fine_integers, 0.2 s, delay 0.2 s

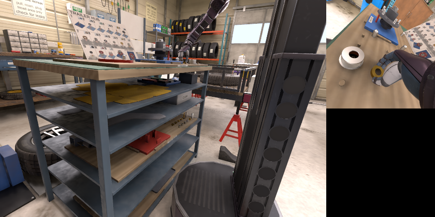R 348 -443 886, -11 7 -99, 57 82 0, 31, tips 13 17 105, 20 60 105, 5 61 105, -9 36 47, -18 35 43. Base. Camera 131 707 891, 28 -91 -30, -95 -31 5
34764,-44268,88577,-8972,-28768,-553,3056,1253,1729,10453,2049,6040,10538,483,6051,10533,-856,3553,4739,-1816,3474,4338,0,0,0

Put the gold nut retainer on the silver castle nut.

35491,-42133,91487,-8688,-28840,-548,1562,1372,3259,10146,1946,5291,10399,484,5379,10344,-863,3576,4707,-1766,3395,4397,4,5,2
